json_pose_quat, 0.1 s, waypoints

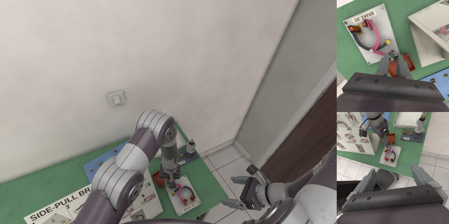R 266 -234 254, 36 55 -75, 79 -61 -8, 94. L 370 -3 79, -10 1 -100, 5 100 0, 25. Base. Camera 24 -1 909, 72 1 -70, 1 -100 0
{"right": {"position": [0.266, -0.234, 0.254], "rotation": [0.185, -0.847, -0.400, -0.298], "gripper": 0.094}, "left": {"position": [0.370, -0.003, 0.079], "rotation": [0.048, -0.027, -0.998, -0.001], "gripper": 0.025}, "base": [0.000, 0.000, 0.000]}

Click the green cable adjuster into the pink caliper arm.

{"right": {"position": [0.265, -0.234, 0.255]}, "left": {"position": [0.369, -0.002, 0.068], "rotation": [0.051, -0.023, -0.998, -0.001]}}
